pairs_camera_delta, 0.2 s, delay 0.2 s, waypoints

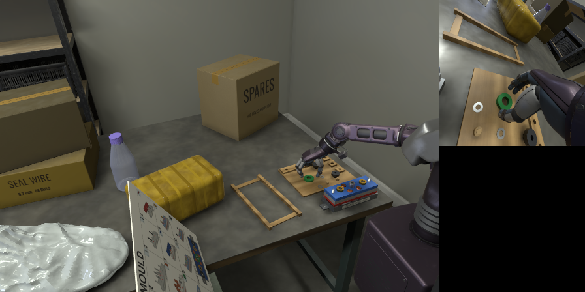R 333 104 1148, 7 85 52, -98 -4 19, 44, tips 13 11 104, 20 67 105, 5 67 105, -8 34 55, -18 33 50. Base. Camera 741, -7 -85 -52

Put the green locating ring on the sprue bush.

position x=+1 y=+9 z=+7 grip=-1 thumb thumb_x=+0 thumb_y=+0 thumb_z=+0 index index_x=+0 index_y=+0 index_z=+0 middle middle_x=+0 middle_y=+0 middle_z=+0 ring ring_x=+0 ring_y=+0 ring_z=+0 little little_x=+0 little_y=+0 little_z=+0 | base forward=+0 left=+0 turn_left=+0.0
